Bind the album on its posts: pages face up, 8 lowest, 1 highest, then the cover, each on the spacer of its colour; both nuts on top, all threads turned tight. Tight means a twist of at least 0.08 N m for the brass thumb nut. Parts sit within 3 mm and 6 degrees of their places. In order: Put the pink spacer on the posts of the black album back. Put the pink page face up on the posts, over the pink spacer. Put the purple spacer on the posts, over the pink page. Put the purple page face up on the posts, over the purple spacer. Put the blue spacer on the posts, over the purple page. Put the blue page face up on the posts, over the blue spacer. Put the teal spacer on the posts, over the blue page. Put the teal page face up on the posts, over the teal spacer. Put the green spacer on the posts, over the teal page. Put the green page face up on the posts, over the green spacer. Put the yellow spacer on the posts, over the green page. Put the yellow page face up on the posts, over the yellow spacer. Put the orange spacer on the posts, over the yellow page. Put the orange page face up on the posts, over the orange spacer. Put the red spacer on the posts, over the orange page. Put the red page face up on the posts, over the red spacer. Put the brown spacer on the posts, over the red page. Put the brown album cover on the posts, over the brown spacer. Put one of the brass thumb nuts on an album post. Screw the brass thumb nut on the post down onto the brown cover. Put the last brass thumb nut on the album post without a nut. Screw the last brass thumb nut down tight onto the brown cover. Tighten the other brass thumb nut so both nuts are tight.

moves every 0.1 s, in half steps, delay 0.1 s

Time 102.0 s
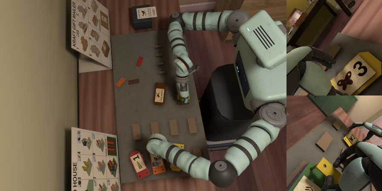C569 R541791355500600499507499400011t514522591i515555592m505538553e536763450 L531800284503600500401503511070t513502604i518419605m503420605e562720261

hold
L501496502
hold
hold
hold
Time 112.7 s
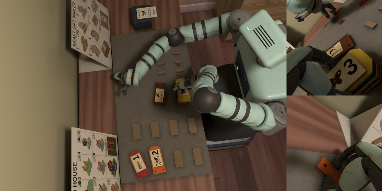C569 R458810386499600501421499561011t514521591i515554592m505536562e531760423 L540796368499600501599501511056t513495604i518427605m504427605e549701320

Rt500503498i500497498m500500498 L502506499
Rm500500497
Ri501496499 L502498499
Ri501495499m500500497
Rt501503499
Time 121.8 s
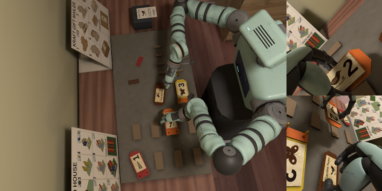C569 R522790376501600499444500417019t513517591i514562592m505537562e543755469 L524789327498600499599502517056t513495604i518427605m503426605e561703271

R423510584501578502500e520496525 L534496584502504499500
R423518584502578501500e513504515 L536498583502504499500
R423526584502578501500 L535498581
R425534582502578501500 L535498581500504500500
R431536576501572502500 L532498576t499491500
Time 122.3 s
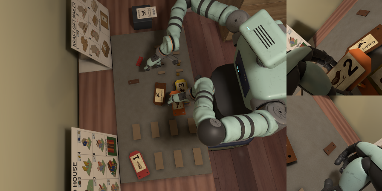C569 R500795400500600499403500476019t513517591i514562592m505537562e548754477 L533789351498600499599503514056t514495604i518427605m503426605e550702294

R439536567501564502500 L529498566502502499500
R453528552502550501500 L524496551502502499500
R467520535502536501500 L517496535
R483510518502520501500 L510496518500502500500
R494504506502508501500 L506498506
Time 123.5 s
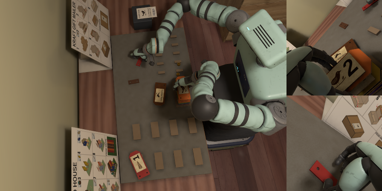C569 R484805418499600500406499533019t513517591i514562592m505537562e547757474 L540789369498600499599502511056t513495604i518427605m503426605e548703313

hold
L503496497
hold
L502498499
R502502499 L502504499
R502508499 L504508499
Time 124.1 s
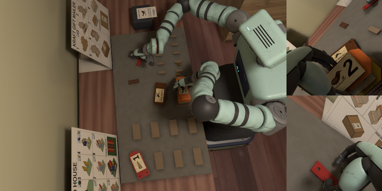C569 R484805418499600500406499534019t513517591i514562592m505537562e546758473 L540789368498600499599502511056t513495604i518427605m503426605e548703313

R502512499 L504508499
R502514499 L504504499
R501512498 L502502499
R503508497 L501502498
R503504497 L501504498
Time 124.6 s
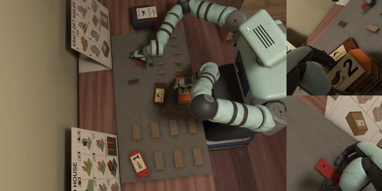C569 R483809418499600500406499534019t513517591i514562592m505537562e547760473 L540791369498600499599502511056t513495604i518427605m503426605e547704314

R501502498 L503504497
hold
L502498499
hold
hold
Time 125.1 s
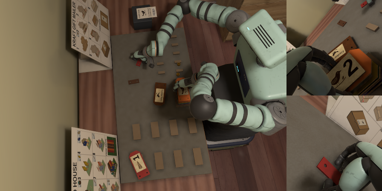C569 R483810418499600500406499534019t513517591i514562591m505537562e547760473 L540792368498600499599502511056t513495604i518427605m503426605e547705314

Rt501502500i500498500 L502500499498498499500
Rt501505500i501495500 L502504499
L502506499
Ri500495500 L502506499
Rt500502500i500495500 L503508497
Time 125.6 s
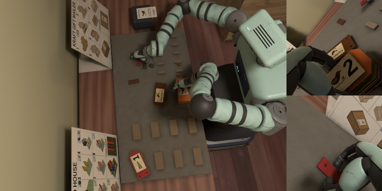C569 R483810418499600500406499534014t514521591i515557591m505537562e547760473 L540794369499600498599502512056t513495604i518427605m503426605e547706316

Rt500502500i500495500 L503510497
Rt500502500i500499500 L502508499
Rt500500499i500499499 L502504499
Rt500502498i501497498m500500498 L501502498
Rm500500497 L501500498
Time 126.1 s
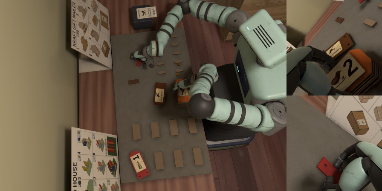C569 R483810418499600500406499534011t514522591i515555591m505537562e547760473 L540796369499600498599502512056t513495604i518427605m503426605e546708317

Rt501503499i501496499
Rt500503499i500495499m500500497 L502498499t501490500
hold
Rm500500497
hold
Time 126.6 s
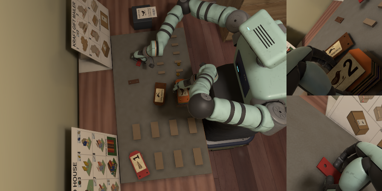C569 R483810418499600500406499534011t514522591i515554592m506537557e547760473 L540797369499600498599502512056t513495604i518427605m503426605e546708317

R502494499 Lt500495500i500503500m500502500
R501488498i501495498m500500498 Lt499500500i500501500m500501500
R501478498 Lt500501500i500499500m500499500
R503468497500498500500 Lt500501500i500498500m500498500
R508468493500494500500m500501498 L503494497t500502500i500497500m500497500
R513476488500490500500 L503486497t500503500i500497500m500497500
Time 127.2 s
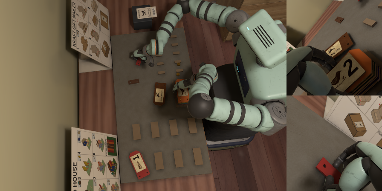C569 R483806417499600500406499533011t514522591i515554592m506537555e547758473 L540797369499600498599502512059t513497604i518425605m503425605e546708317

R521480479500482500500 L501474498t500506500i500494500m500495500
R530480468500472500500 L501458498t500504500i500496500
R541478456500462500500 L497454490
R549478449500456500500 L489464478500498500500
R552478444500452500500 L479480460500496500500
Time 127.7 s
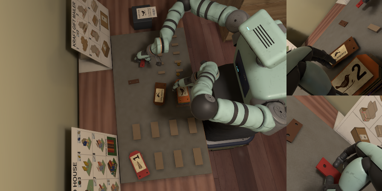C569 R490801410498600500401499512011t514522591i515554592m506538553e547756475 L540789368498600498599502512070t513502604i518420605m503420605e548702313

R551478442500448500500 L468492443500494500500
R553478442499448498500 L456496424500492500500
R554478444499448498500 L447496410500490500500
R554478444500448500500 L443496403501490502500
R553480442500448500500 L442498399501490502500
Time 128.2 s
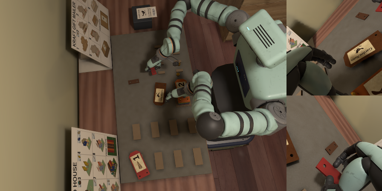C569 R504795395499600500406499465011t514522591i515554592m506538553e548755476 L529787351499600498598501518070t513502604i518420605m503419605e551701294

R553482442499448498500 L442498399501490502500
R554484444499448498500 L442498399498490501500
R554488444500448500500 L440502399498490501500
R554492444500448500500 L440508399501490502500
R554496444499450498500 L440514399501488502500
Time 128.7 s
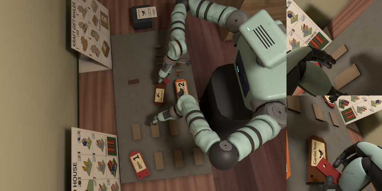C569 R518792380498600500435499424011t514522591i515554592m506538553e544756471 L512787323499600498596501527070t513502604i518420605m503419605e560703272

R552498444499450498500 L440520401501488502500
R552496446498448499500 L442526401501490502500
R552496446498448499500 L442528401499490502500
R551498447500452500500 L443528404499490502500
R546498452500456500500 L448526413501490502500
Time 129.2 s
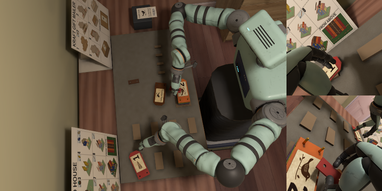C569 R532791364499600499478499402011t514522591i515554592m506538553e538759460 L495794295499600499593502537070t513502604i518420605m503419605e565712260

R540496460499464498500 L458522431501492502500
R529498472499472498500 L468514451499494502500
R520498483500482500500 L479508471
R510496493498492501500 L490502486
R506496498498496501500 L497498497
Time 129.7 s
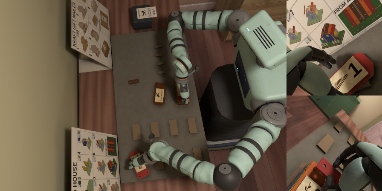C569 R541792354500600499509499400011t514522591i515554592m506538553e534760450 L484800277498600499590502543070t513502604i518420605m503419605e564718258

hold
hold
hold
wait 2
R502498506 L504496505
hold
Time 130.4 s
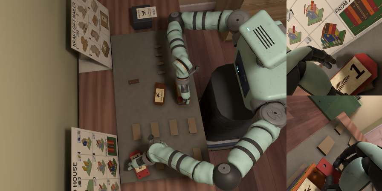C569 R542791354500600498511498401011t514522591i515554592m506538553e534760449 L484800276498600499590502543070t513502604i518420605m503419605e564719258

hold
hold
R502500501501500496500 L501502502
R502500501502500493500 L502508499
R502500501500500492500 L502512499500498500500
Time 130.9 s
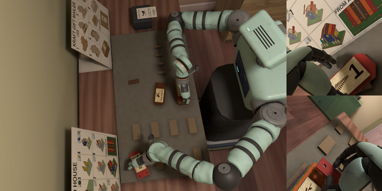C569 R542792354502600499511498401011t514522591i515554592m506538553e535760450 L484801277498600499590502543070t513502604i518420605m503419605e564719259

R502500501500500492500 L502514501
R503502503 L502512501
R503502503 L502508501
R502502501 L502504501
R502504499
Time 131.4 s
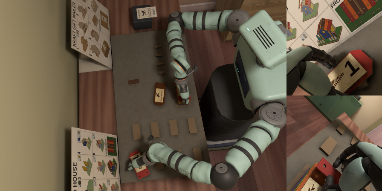C569 R542793355507600499511498401011t514522591i515554592m506538553e535761450 L484805276498600499590502543070t513502604i518420605m503419605e563721259

R502504501 L502498501
R502504501
hold
hold
hold
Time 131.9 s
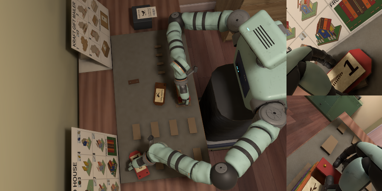C569 R542794355507600499511498401011t514522591i515554592m506538553e535762450 L484805276498600499590502543070t513502604i518420605m503419605e563722259

R502498501 Lt500494500i500506500m500505500
R502502501499500502500 L502498501
R502504501499500504500 Lt500494500i500506500
R502504501499500504500 Lt500494500i500506500m500505500
R502506501500500506500 Lt500494500i500506500m500505500
R502508501499500509500 Lt500499500i500501500m500505500
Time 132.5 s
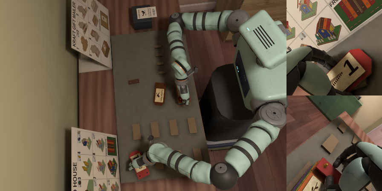C569 R542796355504600498511498401011t514522591i515554592m506538553e536763450 L484806276498600499590502543057t513496604i518426605m503426606e563722259

R502506501 Lt500496500i500503500m500500499
R502504501 Lt500491500i500505500m500501499
R502502501 Lt500489500i500506500
R502500501 Lm500503500
hold
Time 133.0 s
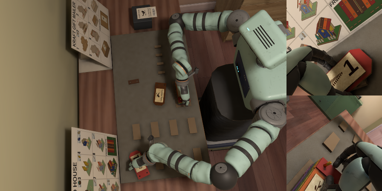C569 R542798355501600498511498401011t514522591i515554592m506538553e536765450 L484806276498600499590502543056t513495604i518427605m503426605e563722259

hold
Rt501502499i501496498 L501490502
Rt500501500i500499500 L501484502
Rt500499500i500501500 L503474503
Rt499498500 L506466506
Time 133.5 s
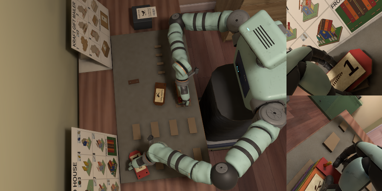C569 R542798354501600498511498401011t515522591i515554592m506538553e536765450 L484804277498600499590502543056t513495604i518427605m503426605e563721259

R502492501t499497500i499503500 L511468515500502500500
R502482501t499497500i499503500 L519476528500504500500
R501470502t499495500i499506500m500499503 L532476549500506500500
R499462502t500497500m500500505 L541474567500506500500
R495468506m500500505 L552474582502508499500
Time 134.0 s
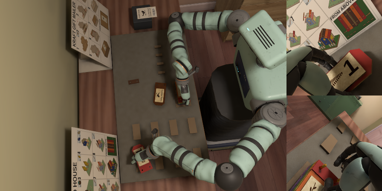C569 R542794354501600498511498401018t513517591i514560592m506537555e535762450 L489797285498600499591503540056t513495604i518427605m503426605e565716258

R486482510m500500505 L560474594502510499500
R466490519500498500500m500499504 L563472602499510498500e486468529
R448496527m500499504 L563474604499510498500
R430498536500498500500 L563478604499512498500
R417498542e508502520 L565482601499512498500
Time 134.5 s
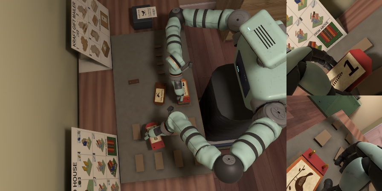C569 R533790359501600498512498401020t514517591i514562592m506536562e536758454 L505790311497600499595503532056t513495604i518427605m503426605e564708264

R405498546501498502500e507502515 L565486601502510499500
R401500547501496502500e502500506 L563490602502510499500
R400504548 L563494602499512498500
R400512550501498502500 L565496601499512498500
R402522549 L565496601502510499500
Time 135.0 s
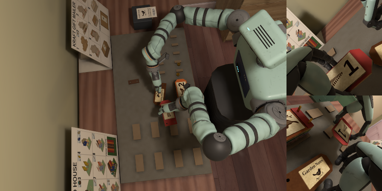C569 R506792372501600498515498401020t514517591i514562592m506536562e537758457 L522788339498600499598503521056t513495604i518427605m503426605e555703280

R403532546502498501500 L562498600502510499500
R410538542502496501500 L559498591502510499500t502491500i499507500
R421538537 L552496580502510499500
R439532527 L540496561
R457524517 L530498543500504500500
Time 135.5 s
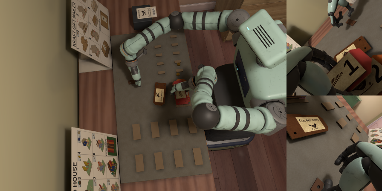C569 R481801384502600498518497402020t514517591i514562592m506536562e534760449 L537788364497600500599503513056t514495604i517427605m503426605e548702306

R478514509 L520498523500504500500
R492506502 L509496510
Lt499491500i500506500m500502500
R501496498501498502500 L502498499
hold
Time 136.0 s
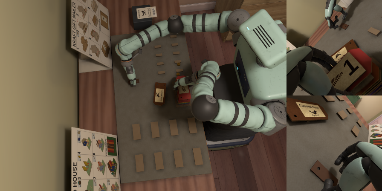C569 R476805386501600498518498402020t514517591i514562592m506536562e533760443 L540788369498600500599502511056t514495604i517427605m503426605e548702313

R504496499
hold
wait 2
R503496497 L503498497
L503498495
hold
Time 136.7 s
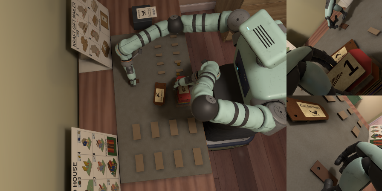C569 R476805386501600498518498402020t514517591i514562592m506536562e533760443 L540788369498600500599502511056t513495604i518427605m503426605e548703313

hold
R504496499
hold
R504500499 L502500499
R504504499 L502508499
R504510499500502500500 L501510498
R502514499 L501506498
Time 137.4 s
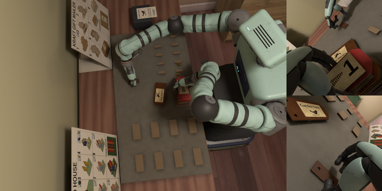C569 R476805386500600498518498402020t514517591i514562592m506536562e533761443 L540789368498600500599502511056t513495604i518427605m503426605e548703313

R502514499 L504504499
R504512499 L504504499
R504506499 L502504499
R504502499 L502502499
L501500498
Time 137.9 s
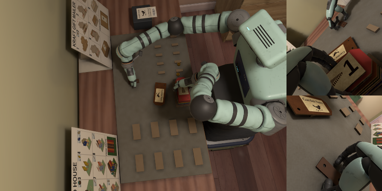C569 R476810386501600498518498402020t514517591i514562592m506536562e533763442 L540792368498600500599502511056t513495604i518427605m503426605e547705314

L501500498
hold
Ri500500499
Rt500501499
Rt501506500i501495500 L504496499502498499500
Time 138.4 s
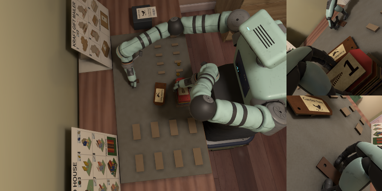C569 R476810386501600498518498402020t514517591i514561591m506536562e533763442 L540792368498600500599502511056t513495604i518427605m503426605e547705314

Rt501505500 L504498499504500499500
L502500499
Rt500502500i500495500 L502504499
Ri500495500 L502506499
Rt500502500i500495500 L502508499
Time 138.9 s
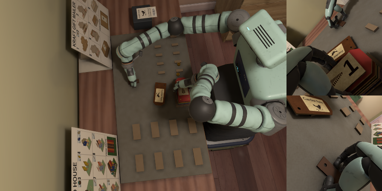C569 R476810386501600498518498402011t514522591i514555592m506536562e533763442 L540793368498600501599502511056t513495604i518427605m503426605e546706313

Rt500499499i500499499 L502508499
Rt500502498i501497498m500500498 L501504498
Rm500500497 L501502498
Rt500505499i500496499
Rt500504499i500496499m500500497 L504498499
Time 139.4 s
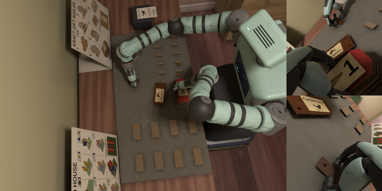C569 R476810386501600498518498402011t514522590i515554591m506536560e533763442 L540795368498600501599502511056t513495604i518427605m503426605e546707314

Rm500500497
Ri501495498
Rm500500497
hold
Lt500495500i500503500m500501500
Rm500501498 Lt500501500i500501500m500501500
R504496499 Li500499500m500499500
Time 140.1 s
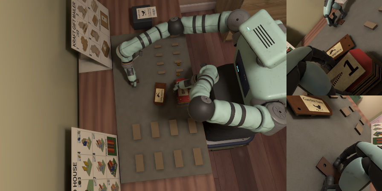C569 R476810386501600498518498402011t514522591i515554592m506536555e533763442 L541795368498600501599502511057t513496604i518427605m503426605e546708314

Lt500501500i500498500m500498500
R504494499 L502492499t500502500i500497500m500497500
R504488499 L502486499t500503500i500497500m500497500
R504476499 L504476499t500505500i500494500m500495500
R505466496 L504460499
R513460494 L500460494i500497500
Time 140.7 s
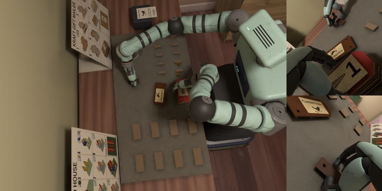C569 R476807386501600498518498402011t514522591i515554592m506537554e533762443 L541793368498600501599502511065t513500604i518422605m503422605e547706313

R524460489 L496472489
R544462478500502500500 L489484476500504500500
R566462469 L480494456500506500500
R588462458500502500500 L469498434500508500500
R602464450 L459498414498512501500
